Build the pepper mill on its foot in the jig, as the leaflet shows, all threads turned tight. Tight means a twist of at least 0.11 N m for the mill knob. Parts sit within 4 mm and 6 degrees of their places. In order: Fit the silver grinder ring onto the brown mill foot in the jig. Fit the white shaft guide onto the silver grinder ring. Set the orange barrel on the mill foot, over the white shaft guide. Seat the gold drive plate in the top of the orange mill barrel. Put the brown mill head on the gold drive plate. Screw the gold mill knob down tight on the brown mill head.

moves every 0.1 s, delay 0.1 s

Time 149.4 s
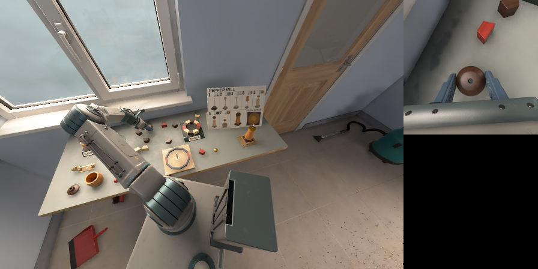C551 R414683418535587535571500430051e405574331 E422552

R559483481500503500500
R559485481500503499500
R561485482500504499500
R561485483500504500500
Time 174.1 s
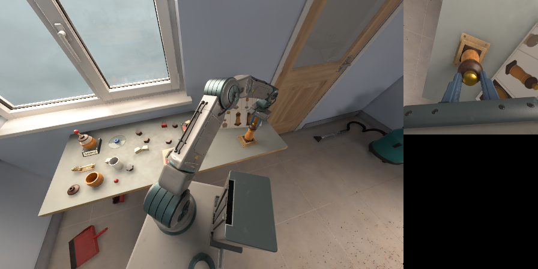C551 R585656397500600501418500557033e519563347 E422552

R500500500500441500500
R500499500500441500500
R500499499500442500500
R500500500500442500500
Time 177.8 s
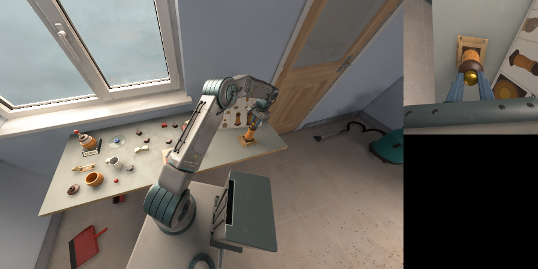C551 R585656397501600500472500596024e515566352 E422552

R500502500500559501500
R500502500500559501500
R500502500499559500500
R499502500499559500500
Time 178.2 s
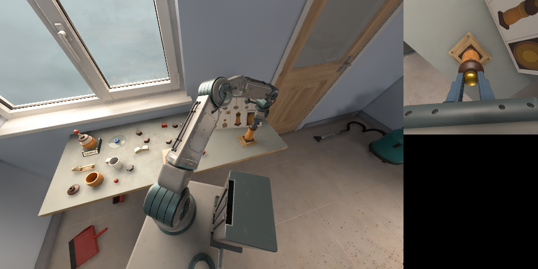C551 R585656397500600500556500583024e511569355 E422552

R499502500499559500500
R499502500499559501500
R499502500499559501500
R499502500499559501500
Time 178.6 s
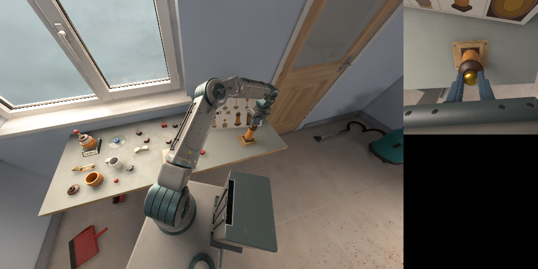C551 R585656397500600500600500499024e508573359 E422552

R499502500499559500500
R499502500499559500500
R499502500500556501500
R499502500500541501500
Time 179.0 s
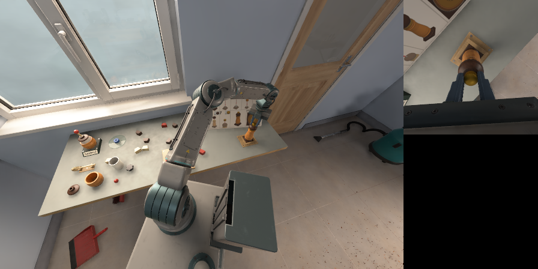C551 R585656397500600500564500423024e506577361 E422552

R499502500500523500510
R499502500500510500500
R499501500
hold
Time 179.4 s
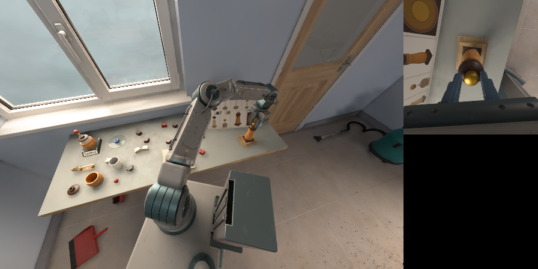C551 R585656397500600500546500411034e505578362 E422552

hold
hold
R500500500500483500500
R500500500500465500500e503498498
R500500500500452500500
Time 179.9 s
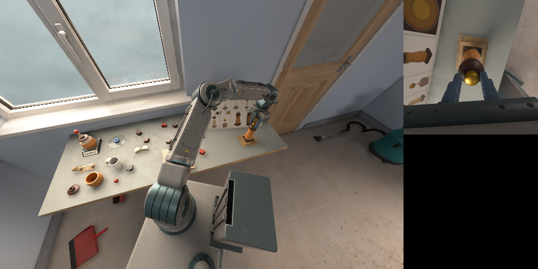C551 R585656397500600500561500420034e506577361 E422552

R500500500500445500500
R500499500500442500500
R500499499501441500500
R500500500501441500500
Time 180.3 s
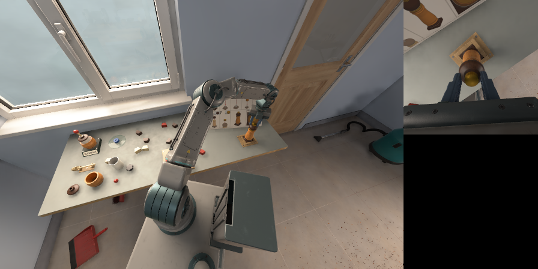C551 R585656397500600499599500489034e508573358 E422552

R500499500500441500500
R500499500500441500500
R500500500500441500500
R500500499500441500500
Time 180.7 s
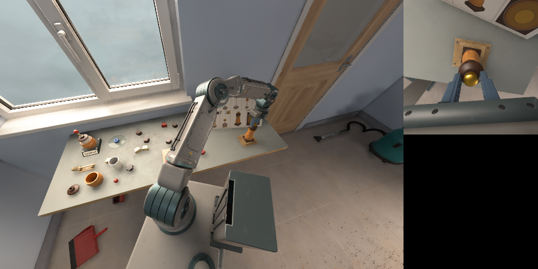C551 R585656397500600500571500570034e512569355 E422552

R500499500501441500500
R500500500500441500500
R500500500500441500500
R500500500500440500500e508495493
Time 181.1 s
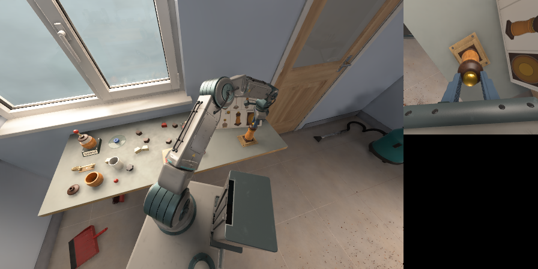C551 R585656397501600500480500598034e516566351 E422552

R500499499500441500500
R500499500500441500500
R500500500500441500500
R500500500500441500500
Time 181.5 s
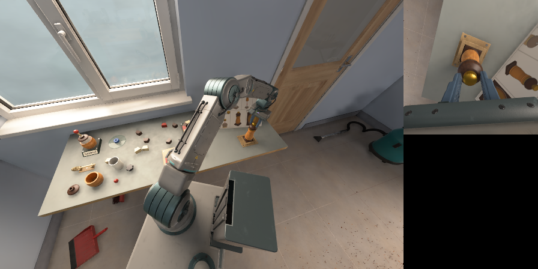C551 R585656397501600500412500547034e519563347 E422552

R500500500500441500500
R500499500500441500500
R500500499500441501500
R500500499500441501500
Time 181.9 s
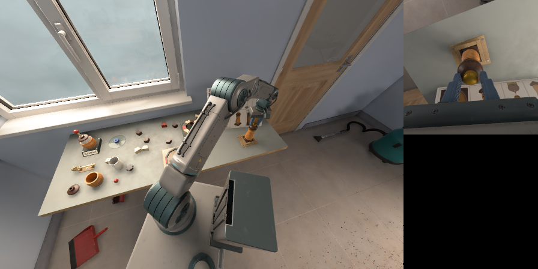C551 R585656397500600500408500461034e524562342 E421552

R500500500501441500500
R500499500501441500500
R500499500500441500500
R500500500500441500500
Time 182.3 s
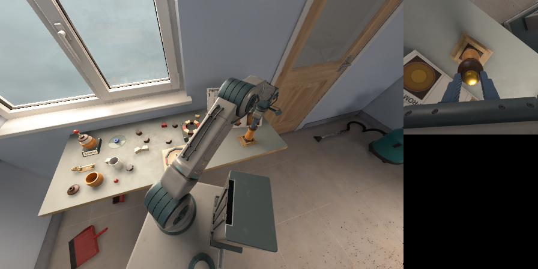C551 R585656397499600500472500404034e529562338 E422552

R500501500500441500500
R500500499500441500500
R500500499500444500500
R500500500500459500500
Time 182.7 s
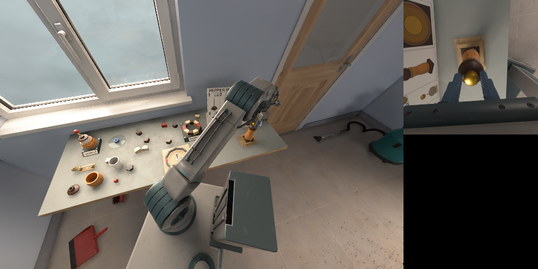C551 R585656397500600499546500411034e534562334 E422552

R500500500501477500466
R499500500501490500500e505500496
R500500499500497500500
R500500500
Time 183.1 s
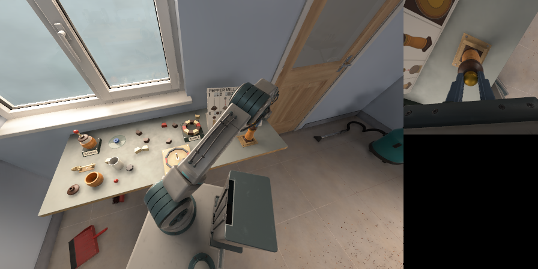C551 R585656397500600500572500430024e536562332 E422552

hold
hold
R500500500500517500500
R499501500500534500500
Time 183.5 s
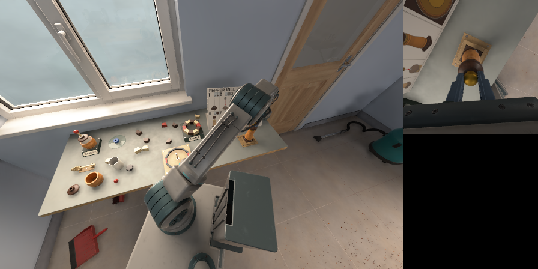C551 R585656397500600500565500424024e535562333 E422552

R499501500500545500500
R499501500500551500500
R499501500500553500500
R499501500500553500500
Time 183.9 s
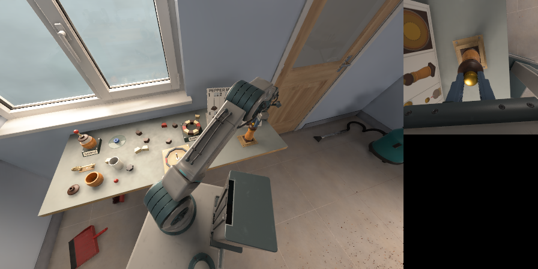C551 R585656397500600500498500400024e531561336 E422552

R499501501500553500500
R499501501500554501500
R499501501500554501500
R500501501500553500500
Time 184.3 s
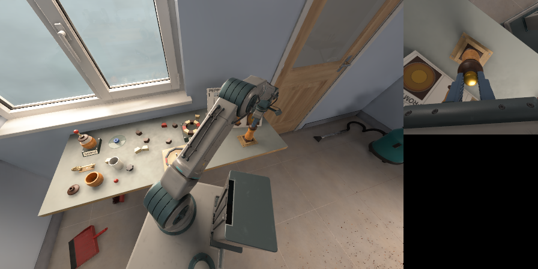C551 R585656397500600501427500432024e527561340 E422552

R500502501499553500500
R500502501499553500500
R499502500500554500500
R499502500500554500500
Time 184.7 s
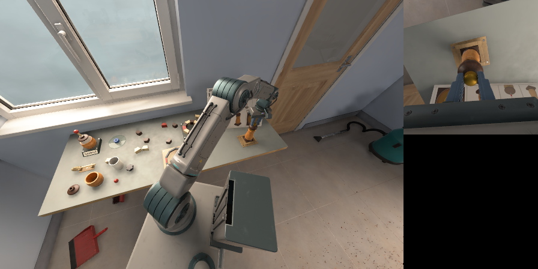C551 R585656397501600501401501515024e522562344 E422552

R499502500500553501500
R500502501500553501500
R500502501500554501500
R500502501500554500500
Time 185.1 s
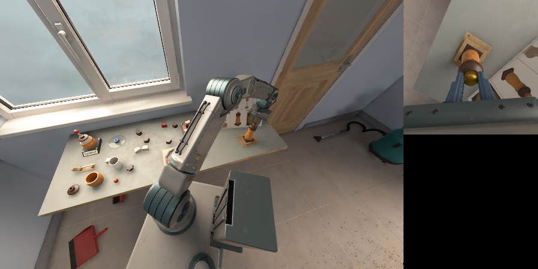C551 R585656397500600500442500581024e518564348 E422552

R499502501499553500500
R499502501500553500500
R500502501500553500500
R500502500500554500500
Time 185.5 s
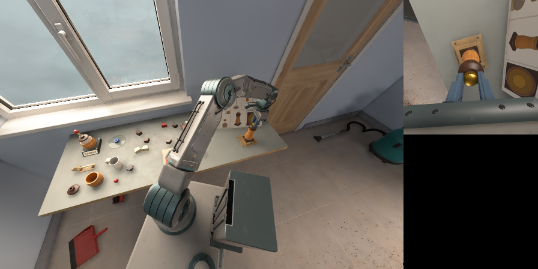C551 R585656397500600500517500599024e514567352 E422552

R500502500499554500500
R500502500499553500500
R500502500499553500500
R500502500500554500500
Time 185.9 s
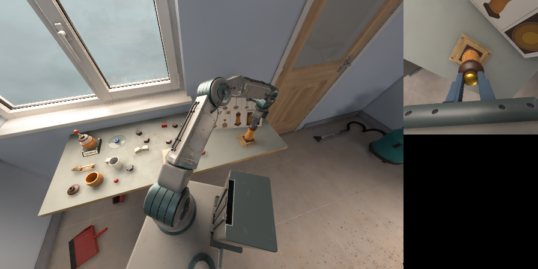C551 R585656397501600500577500564024e511570356 E422552

R499502500500554501500
R499502500500553501500
R499502500499553501500
R499502500499554501500
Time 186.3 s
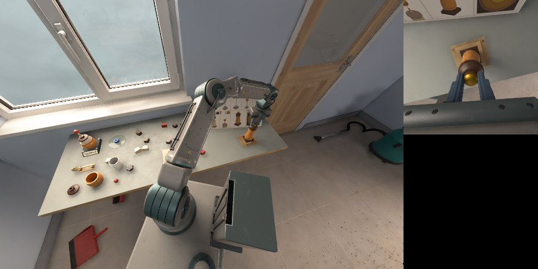C551 R585656397500600500600500490024e509573359 E422552

R499502500499554500500
R499502500499551500500
R499502500500537500500
R499502500500522500500
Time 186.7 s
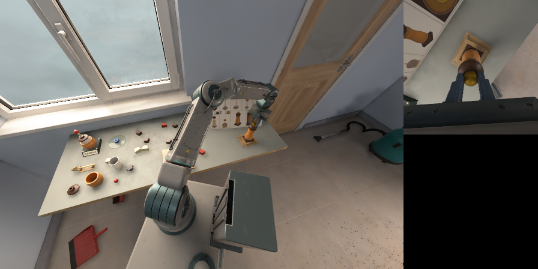C551 R585656397500600500570500429024e507576361 E422552

R499501500500511501500
hold
hold
R499501500500500500500
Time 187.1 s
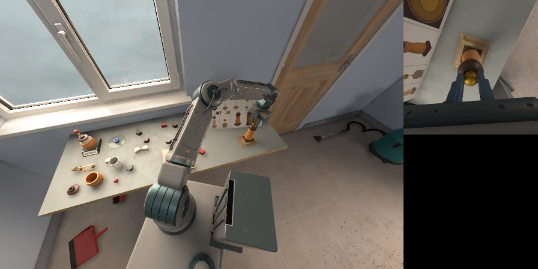C551 R585656397500600500563500422024e506577361 E422552

hold
R499501500500502500500
R499501501500511500500
R499501501500519501500
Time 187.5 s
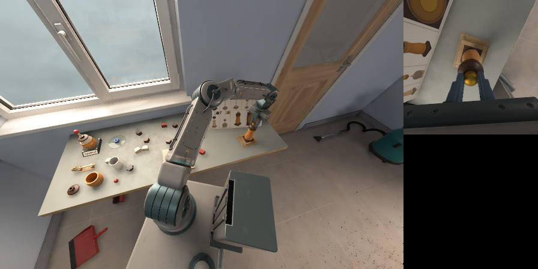C551 R585656397500600500558500418024e506577361 E422552

R499501501500514501500
R500501500500506500500
hold
hold
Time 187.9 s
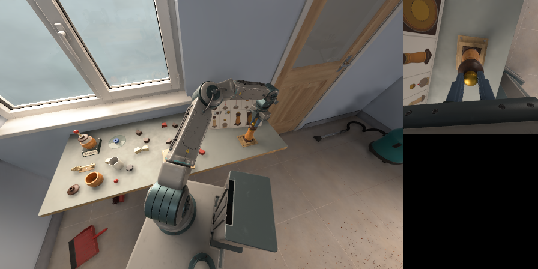C551 R585656397500600500548500412024e506578362 E422552

R499501501500501500510
hold
hold
hold
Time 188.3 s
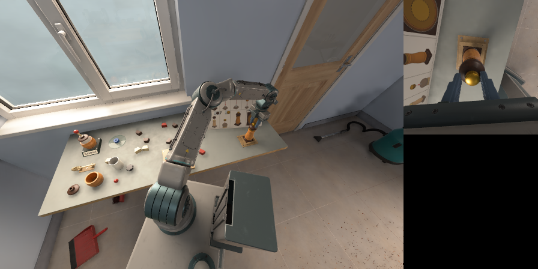C551 R585656397500600500547500412034e506578362 E422552

R501500499
hold
hold
hold
R500499500500483500500
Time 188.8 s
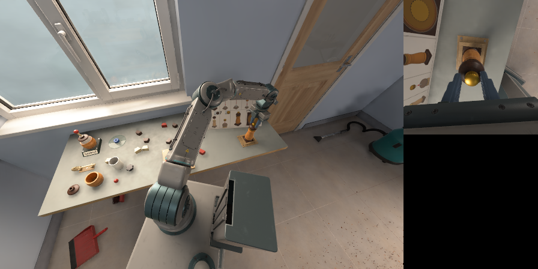C551 R585657397500600500549500413034e506578362 E422552

R500499500500465500500
R500499499501452500500e503493496
R500499499501445500500
R500499500500441500500
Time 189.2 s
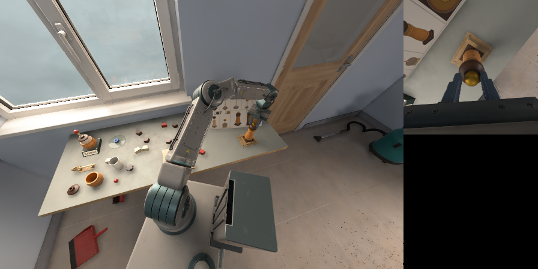C551 R585656396500600500595500469034e507575360 E422552

R500499500500440500500
R500499500500440500500
R500499499500440500500
R500499500501440500500
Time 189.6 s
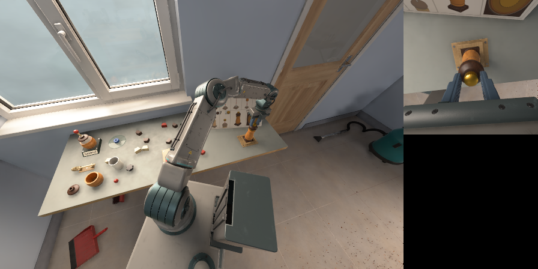C551 R585656397501600500583500555034e510571356 E422552

R500500500501443500500
R500500500500454500500
R500500500500468500466
R500500501500483500500
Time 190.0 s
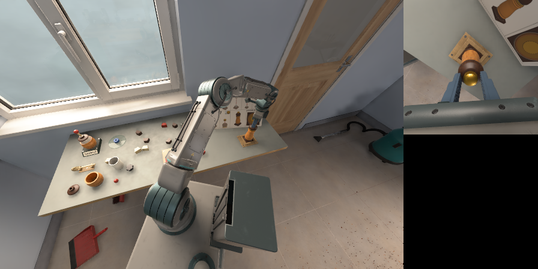C551 R585656397501600500537500593024e513567353 E422552

hold
hold
hold
hold
R500500500500517500500
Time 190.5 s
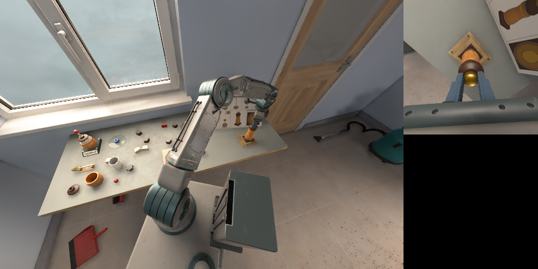C551 R585656397501600500536500593024e513567353 E422552

R500500500500535500500
R500501500500546500500
R499501500500552500500
R500501500500556500500
